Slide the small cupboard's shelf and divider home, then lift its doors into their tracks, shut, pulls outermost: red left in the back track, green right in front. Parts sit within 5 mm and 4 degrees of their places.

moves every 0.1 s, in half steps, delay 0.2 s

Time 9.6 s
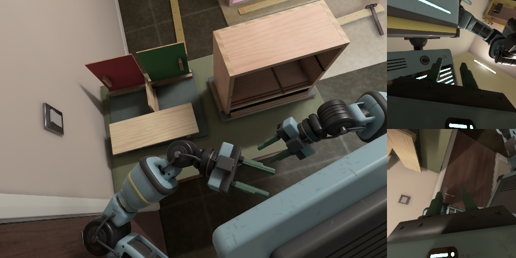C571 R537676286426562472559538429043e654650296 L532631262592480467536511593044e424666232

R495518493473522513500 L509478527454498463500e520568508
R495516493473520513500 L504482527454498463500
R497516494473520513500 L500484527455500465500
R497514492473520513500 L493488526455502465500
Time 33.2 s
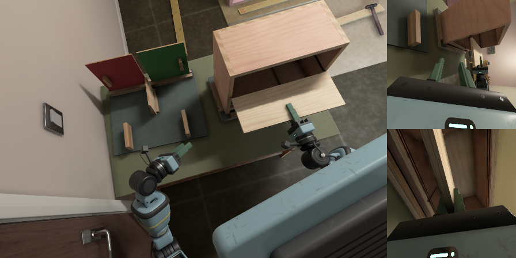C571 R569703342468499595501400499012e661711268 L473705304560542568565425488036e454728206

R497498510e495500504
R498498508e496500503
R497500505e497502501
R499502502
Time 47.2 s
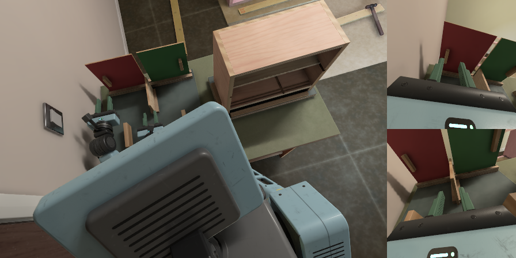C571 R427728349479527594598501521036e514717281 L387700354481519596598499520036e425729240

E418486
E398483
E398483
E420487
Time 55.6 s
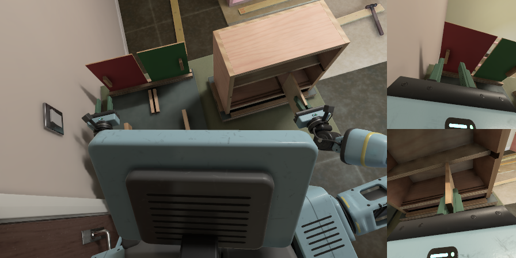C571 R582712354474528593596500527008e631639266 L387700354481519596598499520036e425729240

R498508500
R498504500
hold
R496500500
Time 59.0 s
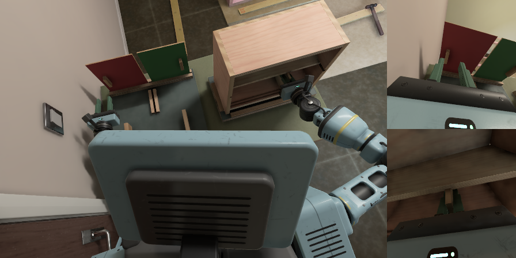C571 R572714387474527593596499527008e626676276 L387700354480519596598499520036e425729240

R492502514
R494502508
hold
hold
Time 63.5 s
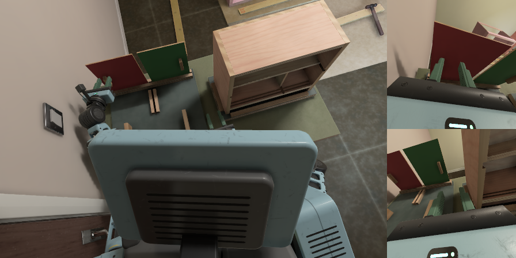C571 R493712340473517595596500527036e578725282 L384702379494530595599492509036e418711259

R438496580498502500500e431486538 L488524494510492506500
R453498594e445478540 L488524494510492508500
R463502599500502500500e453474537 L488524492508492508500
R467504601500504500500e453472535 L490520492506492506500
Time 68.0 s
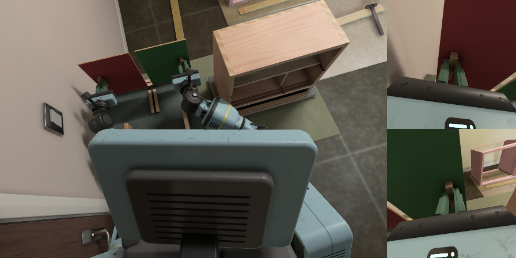C571 R469700391479517596598500521013e549709304 L382701372480519596598500520013e427719253

R529494397e539534469 L531494397
R529498395e533534467 L531498397
R529500395e531532467 L531498397e509546418
R529502395500500502500e527532465 L533500397e503544414
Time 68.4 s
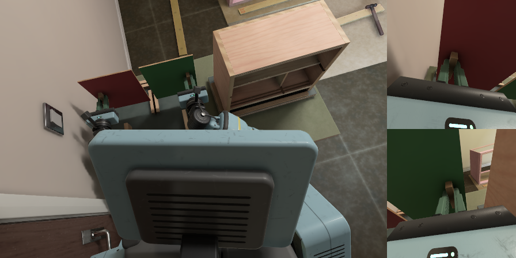C571 R476697369479517596598500521013e558716298 L388698350480518596598500520013e435730240

R527500401e521528467 L531500401
R525500411e515524470 L529500413
R520500431e509518476 L524500433
R513500456 L515500458
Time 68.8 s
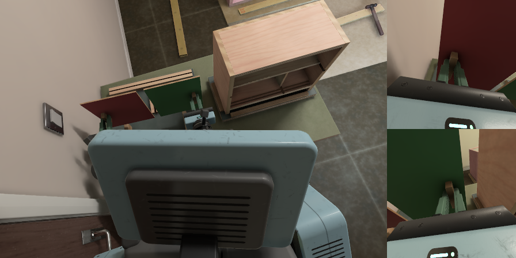C571 R482698347479517596598500521013e563722291 L394698328480518596598500520013e438737223

R505500478 L507500480
hold
hold
hold
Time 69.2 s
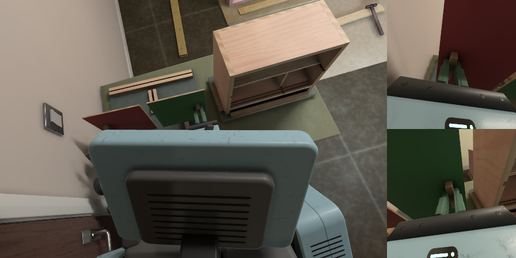C571 R484698339479517596598500521013e564723289 L396698320480518596598500520013e439739218

hold
B500498500
B499495500
B497491499
B496487498
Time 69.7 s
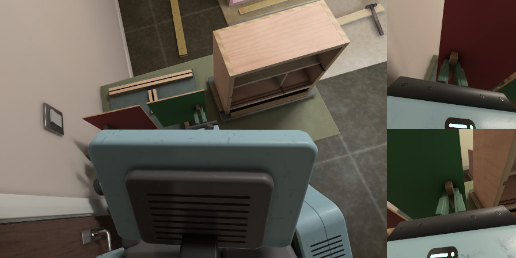C571 R484698339479517596598500521013e565723289 L396698320480518596598500520013e440739218

B495484498
B494480498
B494477498
B493474497
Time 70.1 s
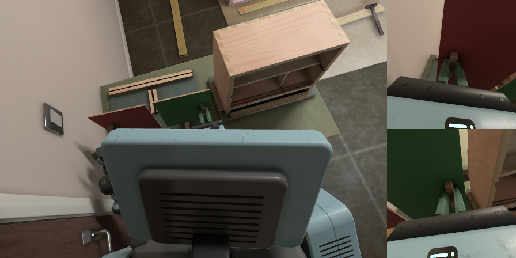C571 R491698339480517596598501520013e572723289 L403698321481518596598500520013e447739219

B492472497
B491469497
B491467497
B490465496
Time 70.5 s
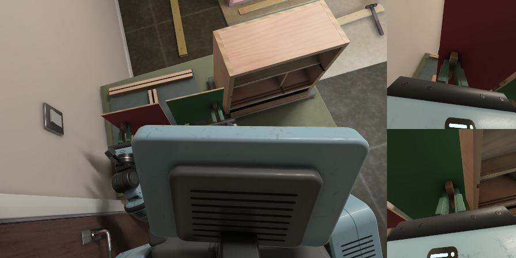C571 R504698340481517597598501520013e585723289 L416698322481518597598500519013e460739220

B489463496
B489462496
B489461496
B489461496
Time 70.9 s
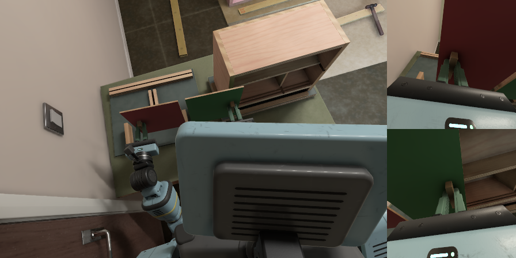C571 R524698341482517597598501518013e602723288 L436698324483518597598500518013e476739221

L500500500 B489460496
B489461496
B489461496
B489463496
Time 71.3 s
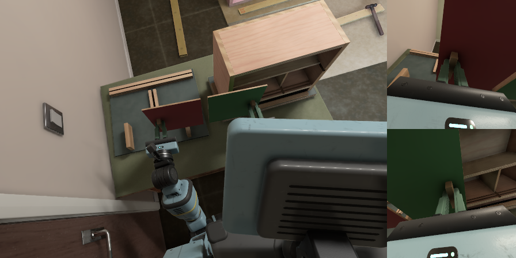C571 R541698341483517597598501517013e621723288 L452698326484518597599500517013e494739222

B489464496
B490465496
B491467496
B492470497
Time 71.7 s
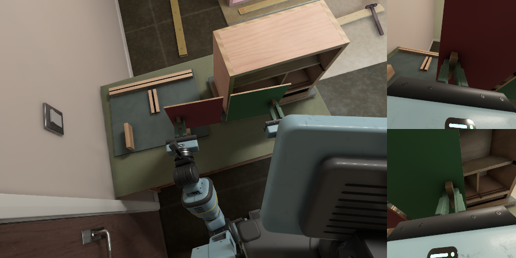C571 R561698341484517597599501516013e638723287 L473698327485518597599500515013e510739223

B492472497
B493475497
B493478498
B494481498
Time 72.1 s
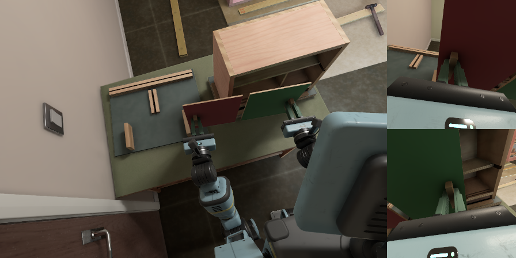C571 R573698342485517597599501515013e652723287 L485698328486518597599500515013e523739223

B496485498
B497488499
B498492500
B499495500
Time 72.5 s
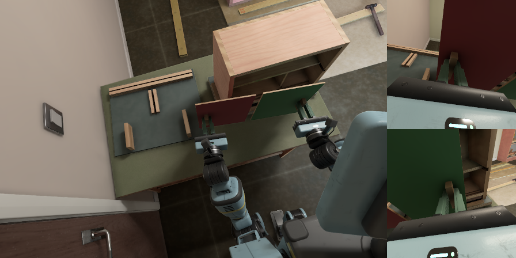C571 R583698342485517597599501515013e659723286 L494698328486518597599500514013e531739224

hold
hold
hold
hold
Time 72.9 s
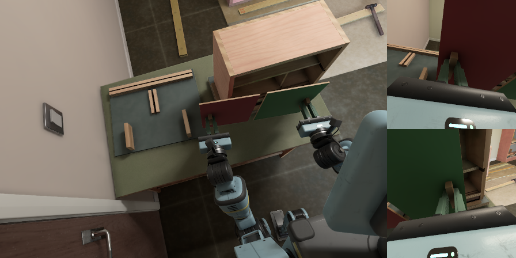C571 R584698342485517597599501515013e661723286 L496698328486518597599500514013e532739224

hold
hold
Le485502493
Le469504487
Le460504486
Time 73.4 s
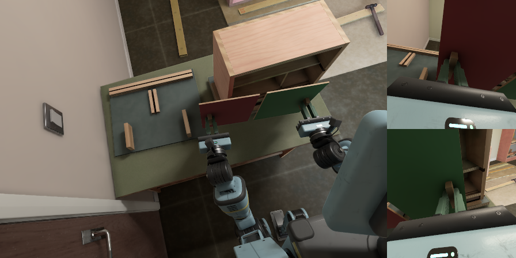C571 R584698342486517597599501515013e660723286 L495698328486518597599500514013e531739223

R504500502 L506500501e471504489
R515500507 L518502504498498498500e498500500
R530500515500498502500 L535504509496496498500e531496511
R549502527500494502500 L558506517492494499500e558492521
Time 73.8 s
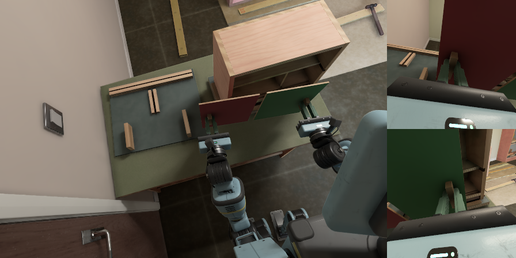C571 R585698342486517597599500515013e662723286 L497699329486519597599500515013e526740221

R566504536500494500500 L574508521490492497500e554492521
R578504543500494500500 L589508526487492495500e532492521
R580506543498492500500 L591510527487492495500e510492523
R583504544500492500500 L589510530488492497500e499490530
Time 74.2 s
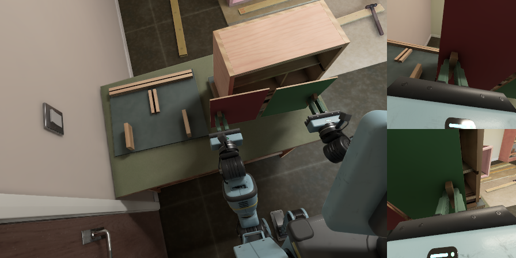C571 R596699348482517597598501518013e679718285 L509700332481525595598500519013e535738225

R583504544500494502500 L582512534488492497500e490488541
R576506541500494502500 L563508546490494497500e495482553
R562504534498494500500 L544506556494496497500e487478557
R544502524 L524504560498498498500e483476554
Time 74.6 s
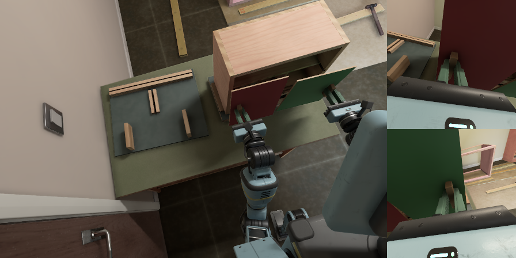C571 R615700359475518595597501525013e699707280 L529703341475535590596501526013e535735234

R527500513 L507504556498498500500e488478545
R513500505 L498502544
L497500530
L497500514
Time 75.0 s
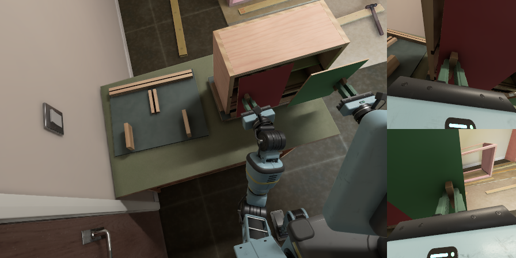C571 R621700362474519595596501526013e705701278 L532703352474537589596501528013e533731244

hold
hold
hold
R500500500500498502500
hold
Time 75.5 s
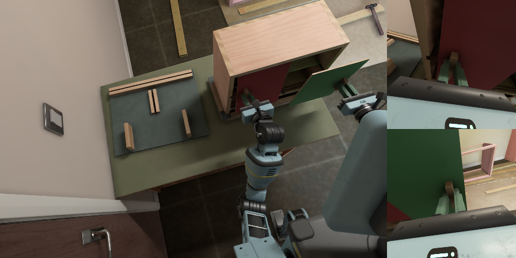C571 R622700362474519595597500526013e705701278 L532704355474537589596501528013e533730245

hold
hold
L498498500
L496494502502500498500
L494492503
